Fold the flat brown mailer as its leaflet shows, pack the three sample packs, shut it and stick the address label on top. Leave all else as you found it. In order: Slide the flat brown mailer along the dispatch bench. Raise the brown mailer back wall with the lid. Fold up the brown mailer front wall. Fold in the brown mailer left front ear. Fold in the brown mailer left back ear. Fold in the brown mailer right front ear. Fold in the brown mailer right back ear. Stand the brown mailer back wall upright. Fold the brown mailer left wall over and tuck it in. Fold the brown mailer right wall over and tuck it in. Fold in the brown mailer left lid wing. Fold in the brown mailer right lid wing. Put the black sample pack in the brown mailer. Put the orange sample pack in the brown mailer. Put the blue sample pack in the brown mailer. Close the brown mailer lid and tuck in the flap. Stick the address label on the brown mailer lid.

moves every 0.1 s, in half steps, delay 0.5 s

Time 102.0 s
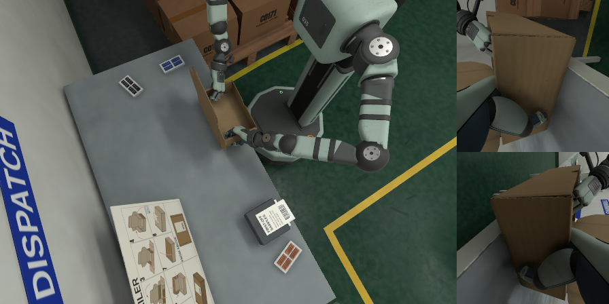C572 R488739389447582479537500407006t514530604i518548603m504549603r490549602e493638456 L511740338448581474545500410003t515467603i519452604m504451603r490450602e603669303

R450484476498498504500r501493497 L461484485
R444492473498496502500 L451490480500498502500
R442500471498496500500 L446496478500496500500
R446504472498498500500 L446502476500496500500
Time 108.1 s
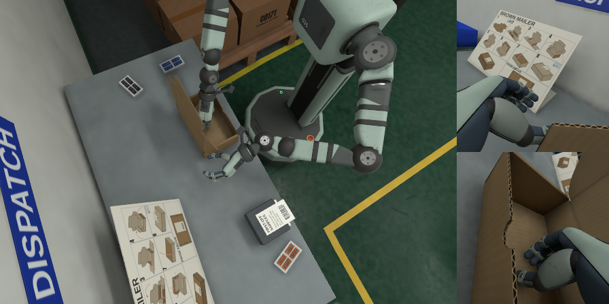C572 R486740360500600500479500402019t513524605i518556605m504555605r490556602e499645436 L491709308410541514516500599042t512487604i517432606m504432605r490432603e604679305

L480492524503568510500t502507500
Rt499501500i500500501m499500500 L476492526505570508500t502503500i500501500m500502500r500502500e510484495
Rt500506499i500497500m500498500 L470494528505568506500t501498500m500501500
Rt501510498i500495499m500497499 L466496527505564506500t501489499i500505499m500503499r500505500
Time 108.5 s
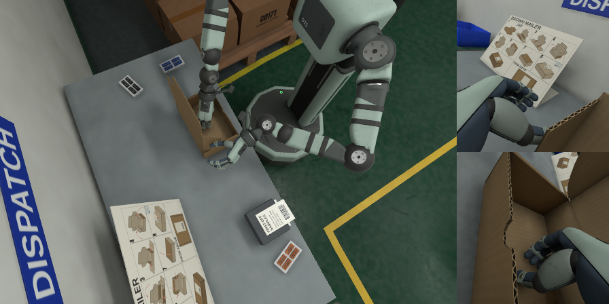C572 R486741360501600499479500402020t513523604i518556605m504556605r490556602e499645436 L493708317408539509510500599046t512489605i517431606m504431605r490430603e601681306

L470496524506550504500t502477496i500512499m500506499
Rt500505499i500497499m500499500 L476498522504534502500t502473493i500515497m500508498r500505500
Rt499493502i500502501m500502501 L480498520502524502500t503469488i500519496m500512498
Ri500503501m500503501 L482498519502518502500t502485495i500511498m500506499r500505499
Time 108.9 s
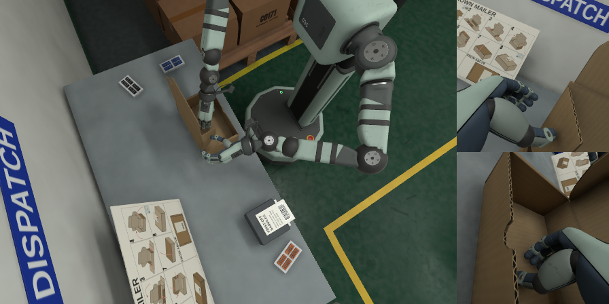C572 R486741360500600499479499402020t513523604i517555605m503556605r490556602e498645436 L489706324420531551554500584047t512491605i517430606m504431605r490430603e607677304

Rt499491502 L487498515502512502500t501490497i500513497m500507499r500505499
Rt499490502i500503501m500503501 L491500511500506500500t501497500r500508500
Rt499489502m500503501 L493500511500504500500t501500501i500507498m500503500
Rt499488502i500503502 L493500513t501494499i500509498m500504500r500506500
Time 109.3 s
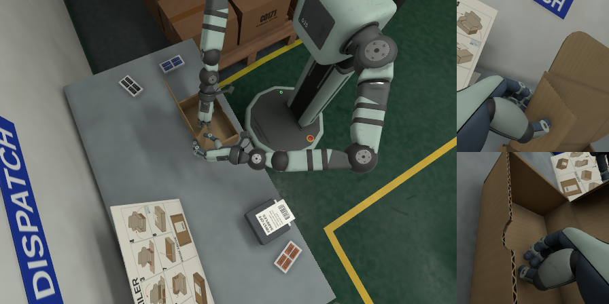C572 R486741359500600498479499402009t513532603i517553604m503553604r490556602e498645437 L483705329444526579581500558022t513473602i517439605m504437604r490435603e599676305

Rt499488502i500504502 L493502515t502491497i500510498m500504500
Rt499488501m500503501 Lt502486493i499511496m500505499
Rt499490501i501505501 L495504516t503481490i499514494m500506498
Rt500491501 Lt503478488i499517493m500508497r500501500
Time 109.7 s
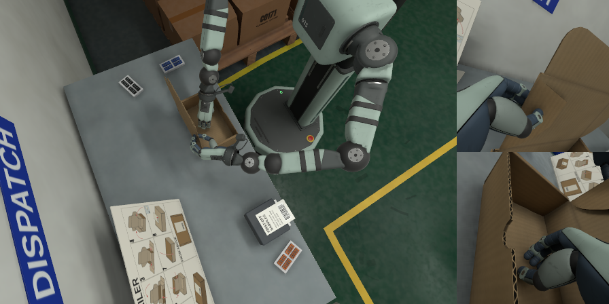C572 R486741359500600499479499402012t513529603i517554605m503554605r490556602e498645437 L481705331451524584586500550002t513462599i517448603m504446603r490442602e595676306

Ri501506501 L495504516i500518493m500509497r500503500
L495506518t504477486i500519492r500504500
Rm500501501 Lt504476485i500520491m501511496r500506498
Rt500494502i501506501 Lt503478487i497517493m501510496r500506498
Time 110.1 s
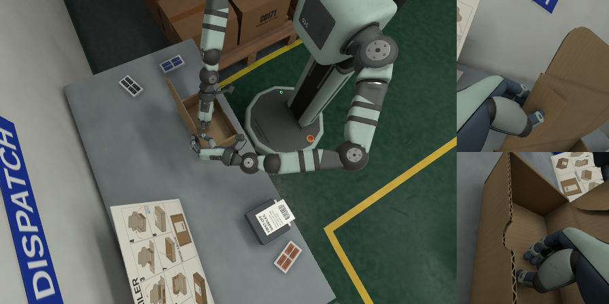C572 R486741359500600499479499402018t513524604i517553605m503556605r490556602e498645437 L480705331452524584587500550001t513463600i518449604m504448603r490447602e594677306

L497502516t501483492i497514495m500508497
Rt499495502i501506501m500500501 L499504516t501489495i500509497m500505498r501503499
L499504514t501496498i501503499m500502499r500501500
Rt500495501 L499502514t501499500i501500500m501500500r501500500
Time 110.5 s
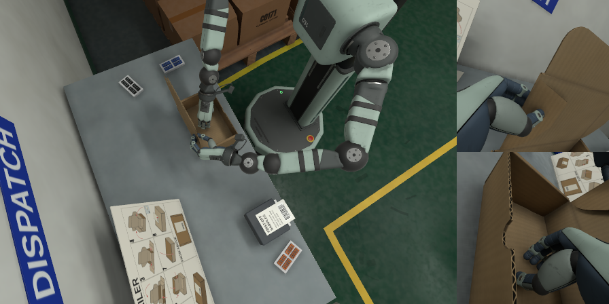C572 R486741360500600499479499402021t513521604i518554605m504557605r490556602e498645437 L480706331451524584587501550000t514462601i520450604m503449604r490448603e594677307

L499500512t501500500r500499500
Ri499501500 L501500510i500500499m500500499
Rt500496500i499500500 L502498506m500499500
Rm500499500 L504498502t500500499i500499500m500499500r500499500
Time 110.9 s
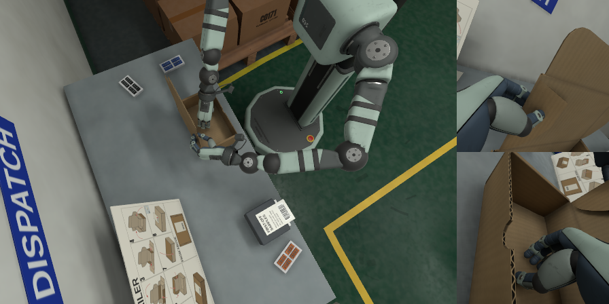C572 R486740360500600500479500402022t512522605i518557606m503557606r490556602e498645437 L480705331451524584587501550001t513463601i517450604m504449604r489449602e593677307

Ri500499500 L506498498t500505500i500495501m500495501r500495499
Ri500498500 L508498497t500507501r500495499
Rt500497501m500499500 L511498493t500512501i500492500m499493500r500492499
Ri499497500 L513498489t501511502m499497500r500497500
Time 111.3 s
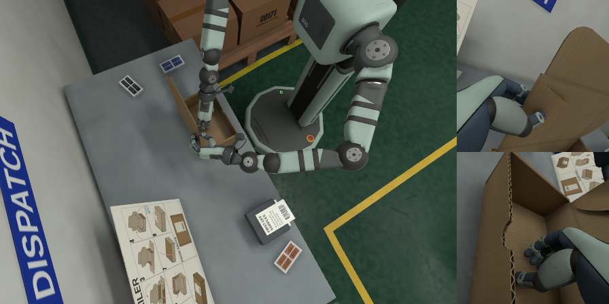C572 R486740360500600500479500402023t512522605i518559606m504556606r490556602e499645436 L480705332452524584587500549004t513465602i518448604m505448604r490448603e594677306

Rt500498501 L513500485t501515502i500493500m499496500r500496500
Rt501498500i500496499 L514504481t500513502i500496501r500499500
L516508473t500513501i500494501m500494501r500496500
Rt501499500i500495499 L517510469t500507500i500493500m500492500r500493500
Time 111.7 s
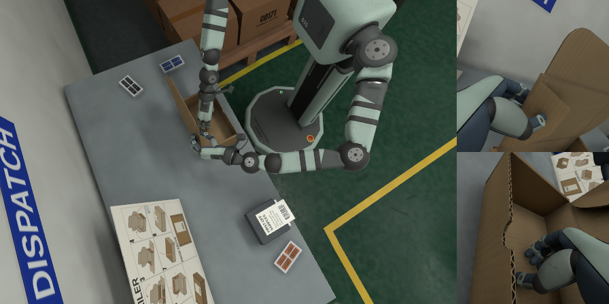C572 R486740360500600499479499402023t512521605i518558606m503556606r490556602e499645436 L482705332452524585587500549013t513470602i518444605m504443605r489443602e595676306

L512506481t500502500m500494500
Ri500494500m500501500 Li500498500
Rt501500500i500494499 L500500502t500499500i500501500r500498500
Rt501501500i500494499
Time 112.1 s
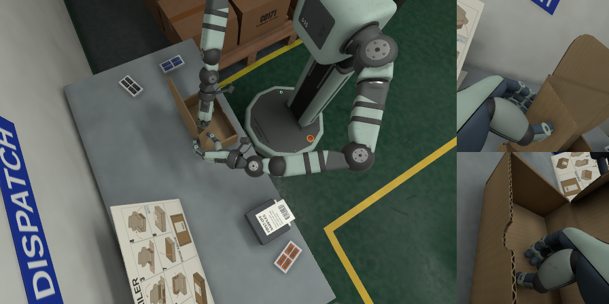C572 R486740360500600499479499402022t512522605i517558606m503555606r490556602e499645436 L485705328452524585587500549035t513485604i518436605m503438605r489438602e598675305

Ri500494499
R503518512t501502501i499493499
R503500512 L504498494
R505474512t502503500i499492498e499480510 L513496487
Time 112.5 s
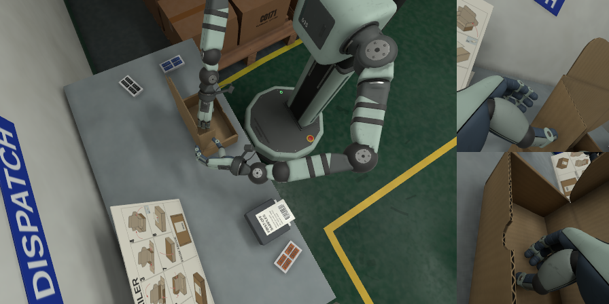C572 R486740359500600499479499402023t512521605i518558606m503555605r490556602e498645436 L487707323452524584587500549048t513491605i518429605m503431605r489432602e599675305

R507426511i500497499e502446522 L524492478
R511392515498502500500t500500499i501503500e505424535 L536490477496502500500t500498500i500502500m500502500r500502500
R493410540487518493500i501505501 L559502491478512498500t500496500m500501500
R469452566473536484500t499499500i500505501r500501500 L575516514458522499500t500489499i500506500m500503500r500503500e543474491
R456478575466544479500t499497500i500505501m500503500r500503500 L567518544446528498500t499498500i500502500e539470493
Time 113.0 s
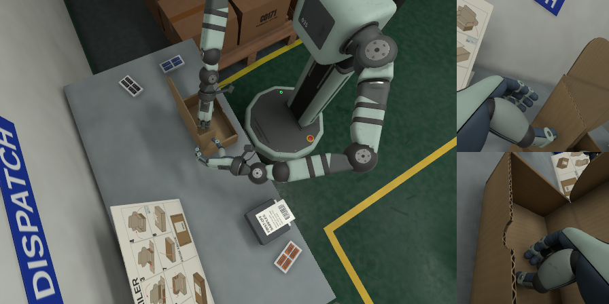C572 R486740360501600500479500402019t512523605i517554605m503556605r490556602e499644437 L487707323452524585587500549047t513491604i518431605m503431605r489431602e600675305

R458484571464546479500 L551514568444530495500t500493500i500505500m500503500r500503500e523466494
R465486563464548477500i500502500 L533510589444532495500t500501500i500501500m500501500r500501500e504470496
R469486556464548477500 L516508602444532495500t500499500i500503500m500504500r500504500e480480498
R466488551464548479500t500497500i500503500m500503500r500503500 L493510608442532495500t500496500i500502500m500502500r500504500
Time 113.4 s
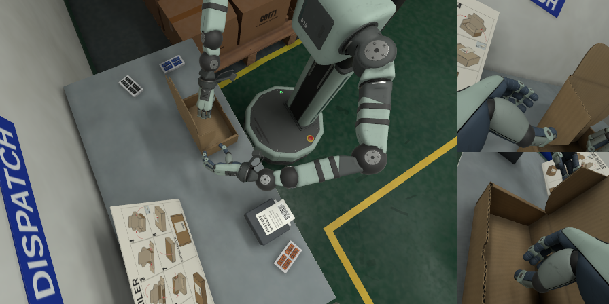C572 R486723364502600496474497404018t514524604i518553605m503556605r490556602e498632446 L496707318455530584589502546044t513489604i518432605m503432605r489432602e606672303

R458490553464548479500t500499500i500501500m500501500r500501500 L471518604442530495500t501487498i500507499m500504499r500506500
R442492549464546479500t500496500i500504500m500503500r500504500 L449536584444530495500t500499500i500502500m500502500r500502500
R426492544464546479500t500499500i500501500m500501500r500501500 L437554563444530495500t500499500i500504500m500505500r500503500
R409492531466548479500t500496500i500504500m500504500r500504500 L441568539444530495500t499501501i500503501r500504500
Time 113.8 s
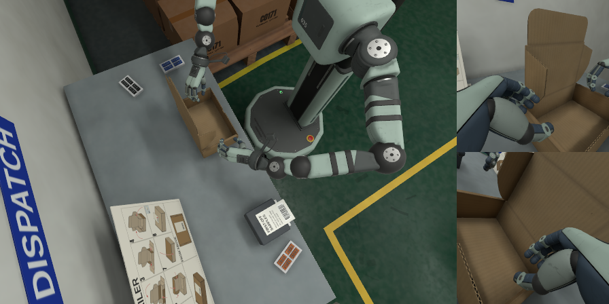C572 R477719378512594468441480422025t513521604i518558606m503558605r490559602e492636471 L508711331474563573597514522034t513482604i518437605m503435605r489435602e613665302

R402492516466546479500t500499500i500501500m500501500r500501500 L454576520446530498500m500505500
R402488498465546481500t500496500i500504500m500503500r500504500 L467574509456524498500t500493498i500503499m500502499e422514542
R407484484465546481500t500494500i500505500m500505500r500505500 L478564502468516499500t501485496i500508498m500505499e449522532
R418480473464548479500 L490552499484508499500t500501500i500501500m500499500
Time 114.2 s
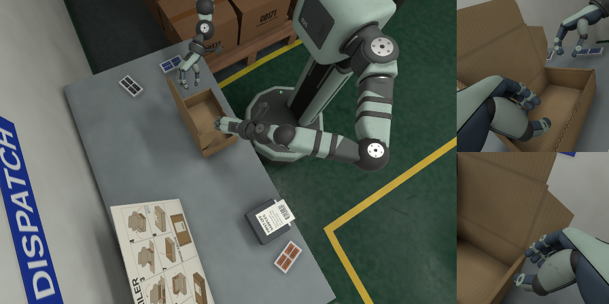C572 R468716388509579440415475454029t513519604i518560606m503560606r490561602e492644487 L503717351491589544599514492023t513476604i518442605m503439605r489440602e595662303

R438482469465546481500 L500538500t500499500i500502500m500501500
R484484469477532488500t500499500 L506530500t499508502i500496501m500499501
R524490476490514495500 L506522500
R527494488498504498500 L506516500t500505501i500496501
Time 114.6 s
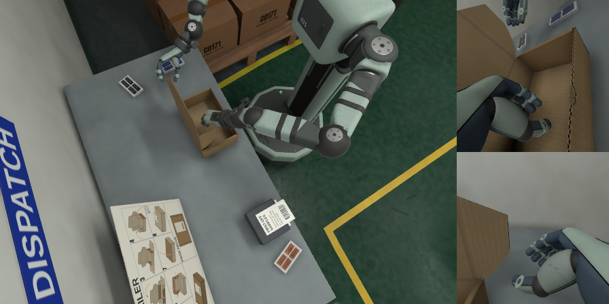C572 R446713392496560420402483493034t512516604i518563606m503563606r490564602e491652488 L492733356499600508594503467019t513476604i518445605m503444605r489444602e573661312

R510500495 Lt500506502i500496501
R500502496500500500500 Lt500507502
Lt500507502i500495501
R502500500 Lt500508502
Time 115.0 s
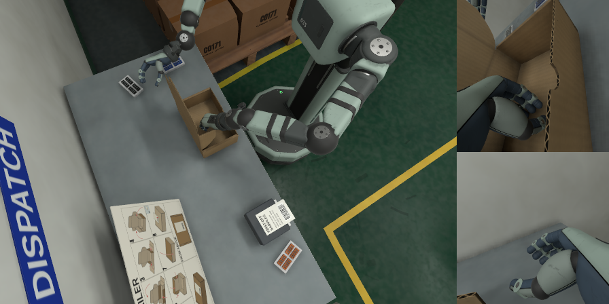C572 R432709385476541412403499526044t512511604i518567606m503568606r490568602e490657480 L490742355500600501593500463013t513472603i518448605m503445605r489444602e570665315

R514500499 L508520499t500508502
R528498498500502500500 L508522499t500509502
R538498507500508500500e501508510
R543500512500514500500 Lt500509502
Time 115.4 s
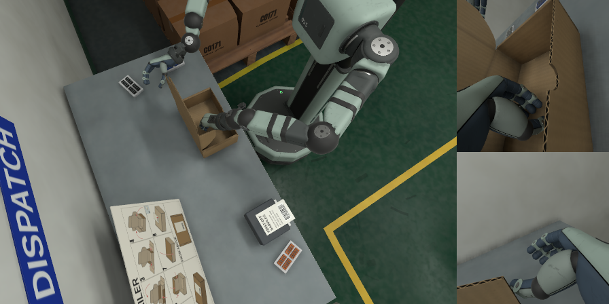C572 R436709384475541412404500528044t512511604i518567606m503568606r490568602e490657478 L490742356499600501593501463015t513473604i518446605m503445605r489444602e569666315

R548500508500518500500t501498500 Lt500509502
R552498498500522500500
R553496486500526500500 Lt500509501i500501500
R550494480500524500500t501496500i500501500
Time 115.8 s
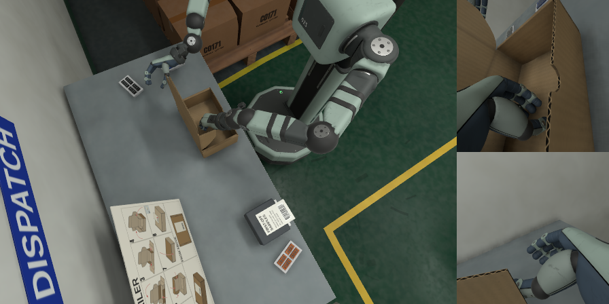C572 R438709384474541412404500528043t512512604i518567606m503568606r490568602e490657479 L490742356499600501593501464018t513474604i518444605m503445605r489444602e569665315

R538492477498498502500t501494500i500502500m500501500r500501500e499506484 Li500502500
R528490478494470504500e496448500 Lt500509502e502510500
R518488477490450503500t501494500e498430506 Lt500509502i500502500
R514488473488438501500e501450512 Li500502499
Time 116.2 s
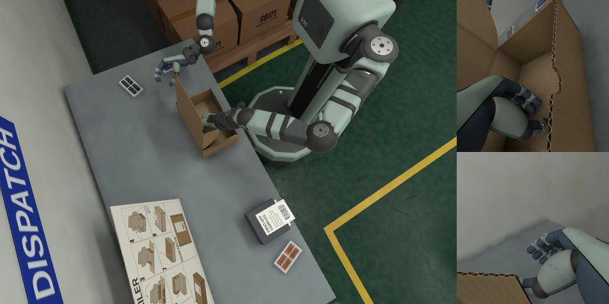C572 R447709386463541416409500541042t512513604i518567606m503568606r490568602e490659480 L489742356499600500593501463020t512476604i518442606m503444605r489444602e569665315

R509488467488432501500t501493500
R505490460488430501500t502496501m500499500
R503494458490436499500t501501501i500497500m500497500r500497500 Lt501510502
R505496458492446499500t501506500i500498500m500498500r500495500 Li500499501
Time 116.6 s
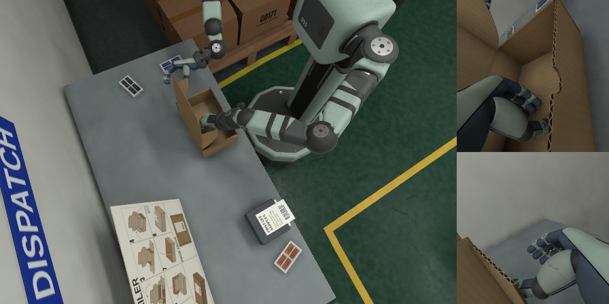C572 R455707382464538415408500539045t512512604i518569606m503569606r490569602e489659477 L489742356499600501593501463020t512477604i518443606m503444605r489444602e569665315

R507498462494456500500t501517497i500492499m500496499 Lt501511502
R507500468496468498500t503531492i500484497m500491498r500496500
R504500474498478498500t503528492i500484497m500490498r500495500
R504500480498484498500t502515496i500490498m500494499
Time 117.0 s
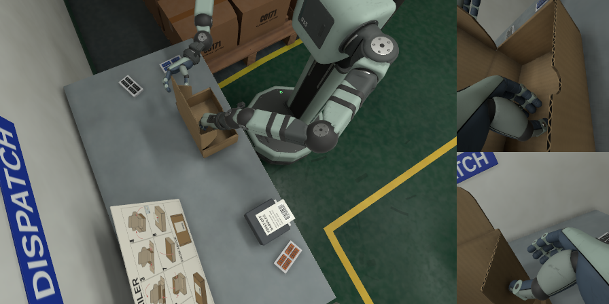C572 R458705375508530405400500491048t512509604i518569606m503569606r490569602e490652478 L490742356499600500593501464018t512476604i518445605m503444605r489444602e569665315

R503500484t501511497i499487497m500492499r500496500 Lt501512502
R503500488i499487496m500493499r500494500
R505500490t501510497i499487497m500493499r500493500
R505500490t501512495i500488497m500494499r500493500
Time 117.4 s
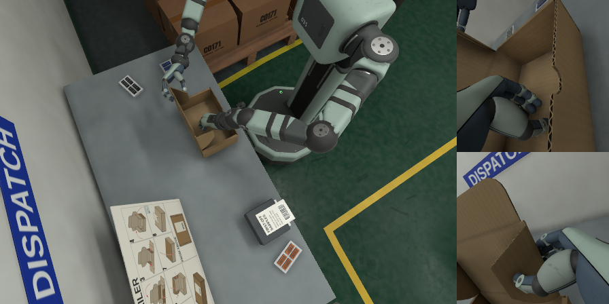C572 R460704368540525412409500459026t513523603i518562605m503563605r490564602e489656472 L489742356499600500593501464019t513476604i518444606m503444605r489444602e569665316

R505502490500498500500t502515494i500487496m500494499r500494500 Lt501511501
R505504488t502517492i500486495m500494498 Lt501511501
Rt503519491i500485495m501493498r500496500
R507504489t503520489i500484493m501492497r500495498
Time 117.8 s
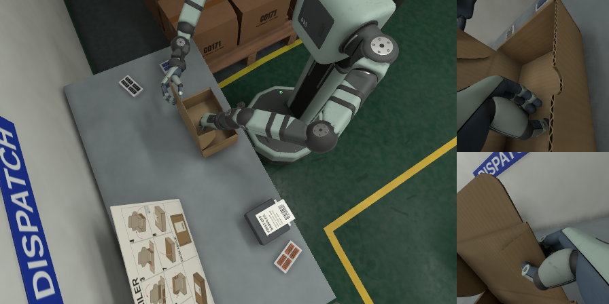C572 R460704365546524415412500452003t513537600i517552603m503553603r490558602e489658469 L489742356499600500593501464019t513476605i518444606m503444605r489444602e569665316

R509504487t503521489i499483493
Rt502523487i498483492m500491496r501495498
Rt502522488i498484493r501496499 Lt502510501
R509504493t502517492i500488495m500493497r501497499 Li500500499
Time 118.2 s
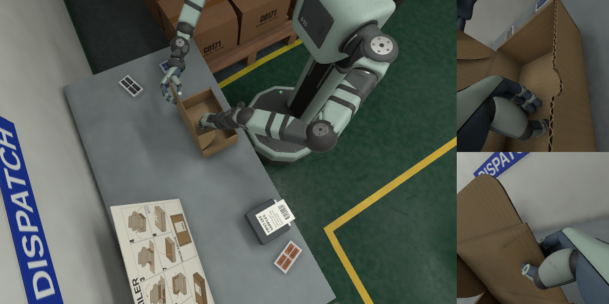C572 R460704365547524415412500452002t513536601i517550604m503551604r490551602e489658468 L489742356499600500593501463020t512477605i518444606m503444605r489444602e569665316

R511504493t501508497i500494498m500497499r500499499
R510502495t501500500i501500500m501500500r499500500 Lt503510501
R510502497t500499500 Lt503510502
R510500497t500501500r500499500 Lt501499500i500502500m500502499
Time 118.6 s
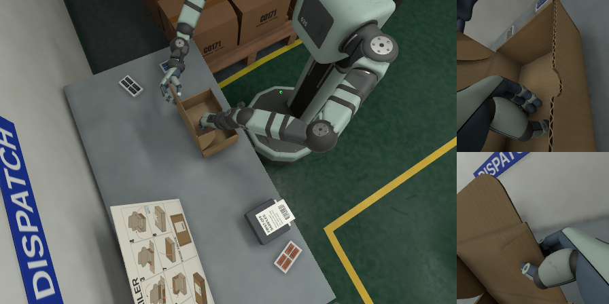C572 R460704365547524415412500452001t513536601i517550604m504550604r490550602e489659468 L489742356499600500593501463021t512478604i518444606m503444605r489444602e569665316

R508500499t500501500i500499500m500500499r500500499 Lt501490498i500506499m500504499
R504500502i499500500 Lt502483495i500509497m500506498
R504500504t501498499i499504500m499504500r500504500 L510522497500500500500m500504499
R501498508t500492500i500507500m499506501r500507500 L506520498t502488497i499505499m500501500
R497498512r501506500 Lt501496500i500499501m500498501
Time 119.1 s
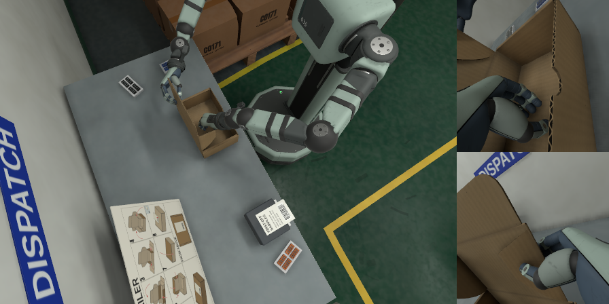C572 R460704365547524415412500452004t513534602i517551604m504551604r489551602e489658468 L489742356499600500593501464020t512477604i518445605m503444605r489444602e569665315

R497500516t501491501i501506500m500505500r501504500 Lt499504502i500495502
R496502520t501489501i501505500m500506500r500503500 Lt499506503i500493503m500495503
R492504523t501489501i500503500m500506500r500502500 Lt499508503i500493503m500494503
R486506529t500488501i500504501m500505500r500504500 L506516500t499509503i500493503
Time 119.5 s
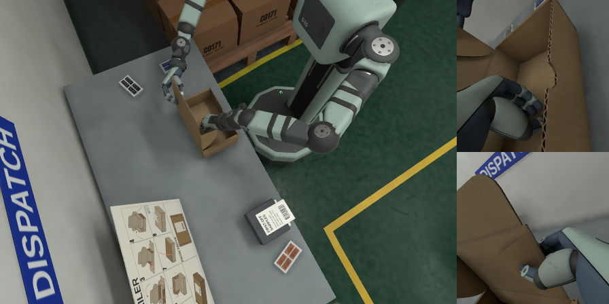C572 R461704365547524415413500451007t513533602i517552604m504553604r489553602e489658469 L491743355500600500593500464005t513469602i518452602m503450603r489444602e570665315

R481510535t500489501i500507501m500505501r500506500 Lt499509503i500493502
R486510527t500494501i500508501m500505501r500508500 Lt499510503i500492502
R495504514t500499500i500505500 Lm500494502
Ri500501500m500502500 Lt499510503
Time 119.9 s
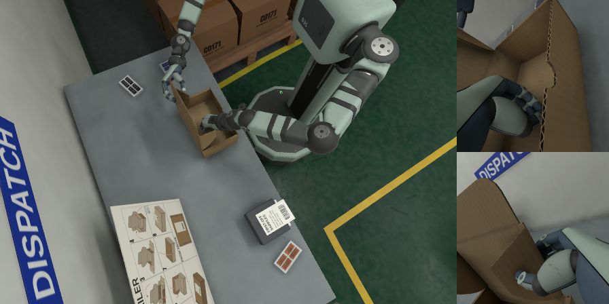C572 R461704368547524415412500452026t513521603i517560604m503560605r490560602e489657472 L490743355499600500593501463000t514464601i517454602m504451603r489444602e569666315

hold
hold
Lt499510503
Li500494502
